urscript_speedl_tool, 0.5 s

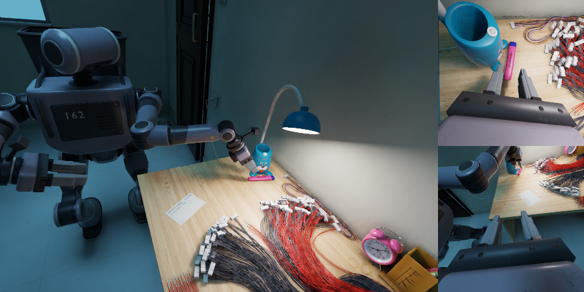R -339 408 450, 78 40 49, 52 3 -85, 42. L 187 514 683, 61 78 11, 17 0 -99, 34. Camera 588, 5 53 85, 100 -10 0

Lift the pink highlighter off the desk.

speedl(in_tool([0.000, 0.000, 0.000, 0.00, 0.00, 0.00]), a=5) # right
rq_move(141) # right
speedl(in_tool([-0.055, 0.002, 0.074, 0.00, 0.00, 0.00]), a=5) # left
rq_move(163) # left
